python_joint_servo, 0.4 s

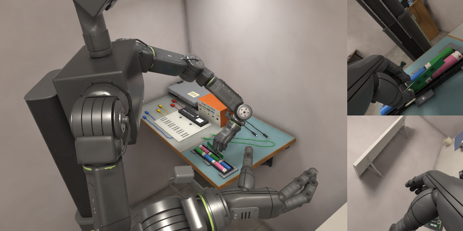R joints -5 20 55 137 82 -65 73, 395 -366 502, 61 78 13, 79 -60 -9, 81, tips 13 -10 103, 18 89 104, 3 90 105, -11 90 102, -24 88 86. L joints 60 36 -105 63 122 -80 -132, 382 219 43, -17 -6 -98, 83 52 -18, 3, tips 12 -30 104, 20 -46 105, 5 -46 105, -9 -36 47, -18 -35 43. Torso joints 867. Base. Camera 258 -678 805, -5 85 -52, 99 -2 -12
right.servo_j([-0.086, 0.343, 0.965, 2.385, 1.432, -1.140, 1.267])
right.gripper.move(0.081)
right.move_thumb(0.013, -0.010, 0.103)
right.move_index(0.018, 0.089, 0.104)
right.move_middle(0.003, 0.090, 0.105)
right.move_ring(-0.011, 0.090, 0.102)
right.move_little(-0.024, 0.088, 0.086)
left.servo_j([1.049, 0.629, -1.829, 1.096, 2.132, -1.396, -2.311])
left.gripper.move(0.003)
left.move_thumb(0.012, -0.030, 0.104)
left.move_index(0.020, -0.046, 0.105)
left.move_middle(0.005, -0.046, 0.105)
left.move_ring(-0.009, -0.036, 0.047)
left.move_little(-0.018, -0.035, 0.043)
torso.move(0.867)
base.move(0.000, 0.000, 0.000)

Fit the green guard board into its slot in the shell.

left.servo_j([1.062, 0.592, -1.907, 1.044, 2.191, -1.362, -2.358])
left.gripper.move(0.000)
left.move_thumb(0.014, -0.040, 0.100)
left.move_index(0.019, -0.041, 0.103)
left.move_middle(0.005, -0.041, 0.103)
